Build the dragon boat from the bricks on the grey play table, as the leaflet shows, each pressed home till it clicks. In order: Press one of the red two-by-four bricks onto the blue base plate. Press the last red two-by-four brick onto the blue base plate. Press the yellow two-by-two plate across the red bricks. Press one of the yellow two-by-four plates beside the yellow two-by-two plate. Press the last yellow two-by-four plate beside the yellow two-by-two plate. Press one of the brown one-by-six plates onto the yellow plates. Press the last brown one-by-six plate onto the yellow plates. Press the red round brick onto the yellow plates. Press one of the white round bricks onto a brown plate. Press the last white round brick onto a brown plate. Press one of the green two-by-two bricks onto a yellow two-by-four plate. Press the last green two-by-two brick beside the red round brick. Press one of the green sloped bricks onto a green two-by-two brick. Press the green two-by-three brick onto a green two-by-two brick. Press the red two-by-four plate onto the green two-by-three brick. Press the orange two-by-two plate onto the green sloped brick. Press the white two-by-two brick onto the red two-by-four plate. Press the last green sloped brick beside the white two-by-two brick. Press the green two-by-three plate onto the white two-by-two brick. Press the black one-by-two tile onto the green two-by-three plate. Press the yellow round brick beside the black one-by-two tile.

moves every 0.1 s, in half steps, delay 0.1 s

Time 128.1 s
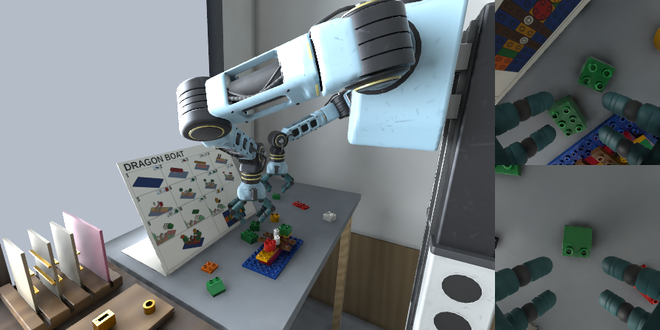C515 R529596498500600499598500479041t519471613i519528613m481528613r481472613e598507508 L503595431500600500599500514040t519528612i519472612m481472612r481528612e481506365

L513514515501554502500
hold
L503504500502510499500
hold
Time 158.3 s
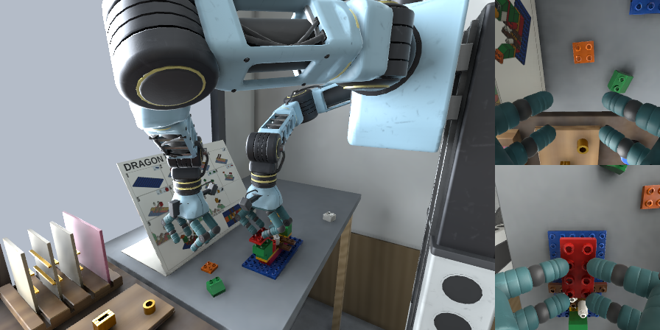C515 R509582389500600500415500553014t519485610i519516609m481515609r481485609e542508455 L467583379500600500583500444041t519529613i519471613m481472613r481528613e480489315

hold
R502506499497500500500
R502514499496498498500
R502520499
R502520499
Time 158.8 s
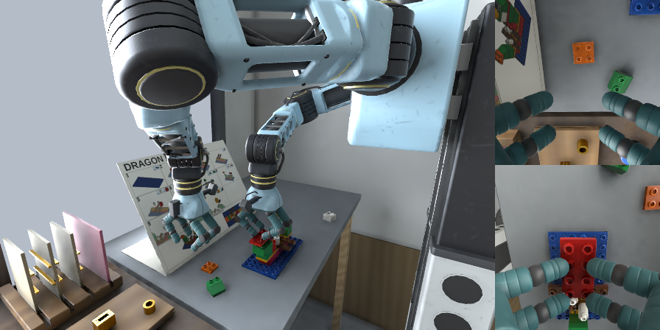C515 R509584388501600499415501552014t519485610i519516609m481515609r481485609e542508455 L467583379500600500583500444041t519529613i519471613m481472613r481528613e480489315

R503516500
R503512500
R503508500
hold
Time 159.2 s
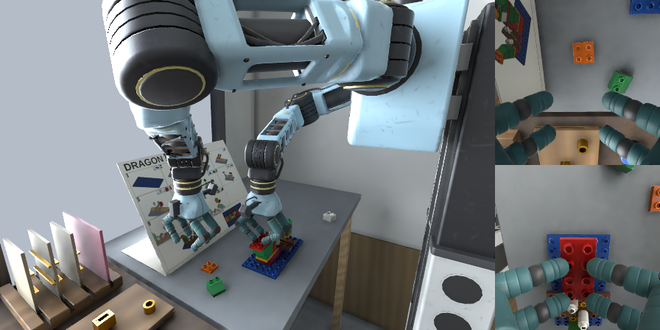C515 R509587388501600499414502552014t519485610i519516609m481515609r481485609e543510454 L467583379500600500583500444041t519529613i519471613m481472613r481528613e480489315

R503504500
hold
hold
R503498500
R504494502
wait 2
R503498500 L503498500
